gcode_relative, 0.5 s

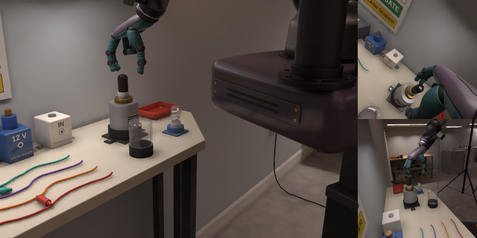R 529 149 201, 0 -1 -100, 88 47 -1, 64, tips 15 7 124, 24 86 125, 6 87 126, -10 40 66, -21 39 60. Camera -376 526 386, 82 -48 -31, -50 -86 0

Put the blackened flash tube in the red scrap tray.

G91 G1 X30.2 Y-4.9 Z-2.9 A0.0 B0.0 C0.0 S63.7
